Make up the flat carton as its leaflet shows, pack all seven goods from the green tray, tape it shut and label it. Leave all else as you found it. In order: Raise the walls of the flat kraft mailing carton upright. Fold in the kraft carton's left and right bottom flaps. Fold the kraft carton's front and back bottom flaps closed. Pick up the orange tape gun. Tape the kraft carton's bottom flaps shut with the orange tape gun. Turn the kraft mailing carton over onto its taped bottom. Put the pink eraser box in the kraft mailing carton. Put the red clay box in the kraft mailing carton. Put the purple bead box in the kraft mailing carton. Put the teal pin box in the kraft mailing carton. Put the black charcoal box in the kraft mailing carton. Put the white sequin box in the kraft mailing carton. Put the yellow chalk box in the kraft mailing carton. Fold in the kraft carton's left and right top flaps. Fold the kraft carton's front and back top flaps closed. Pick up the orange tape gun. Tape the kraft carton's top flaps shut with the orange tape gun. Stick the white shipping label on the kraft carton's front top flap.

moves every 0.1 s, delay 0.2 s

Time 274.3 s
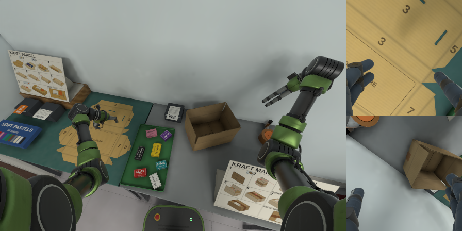C554 R623636380464592513424480438126t500425646i512574647m488574647e591628299 L393702382491597523594500534096t500557646i512444647m488444647e423645287

B500498500
B499491498
B497478496
B494465494
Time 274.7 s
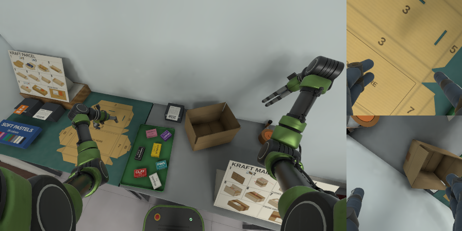C554 R623636380464593513424480438126t500425646i512574647m488574647e592628299 L393702381491597523594500534096t500557646i512444647m488444647e423645287

B493454493
B492446491
B491441490
B490439489
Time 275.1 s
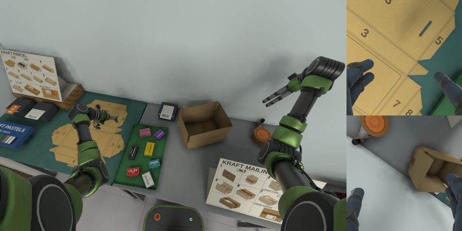C554 R624636379465593513424480438126t500425646i512574647m488574647e594628299 L395703381492597523594500534096t500557646i512444647m488444647e426645286

B490440489
B491443490
B492449491
B494458493
